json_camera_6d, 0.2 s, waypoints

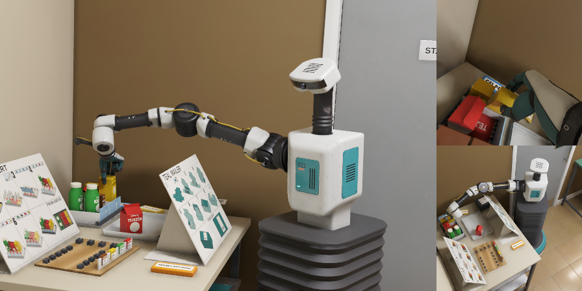R -423 125 2272, -11 93 35, 19 -33 93, 34, tips 15 21 124, 24 70 125, 7 70 125, -10 42 56, -22 42 51. Base. Camera 1470, 5 -99 -14
{"arm": {"position": [-0.423, 0.125, 2.272], "rotation": [-0.976, -0.170, 0.137, 0.187, -0.326, 0.927], "gripper": 0.034, "thumb": [0.015, 0.021, 0.124], "index": [0.024, 0.070, 0.125], "middle": [0.007, 0.070, 0.125], "ring": [-0.010, 0.042, 0.056], "little": [-0.022, 0.042, 0.051]}, "base": [0.000, 0.000, 0.000]}

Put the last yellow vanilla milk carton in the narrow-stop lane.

{"arm": {"position": [-0.423, 0.128, 2.274], "rotation": [-0.976, -0.169, 0.140, 0.186, -0.305, 0.934], "gripper": 0.019, "thumb": [0.016, 0.038, 0.120], "index": [0.023, 0.063, 0.123], "middle": [0.006, 0.062, 0.122], "ring": [-0.011, 0.042, 0.056], "little": [-0.022, 0.042, 0.051]}, "base": [0.000, 0.000, 0.000]}
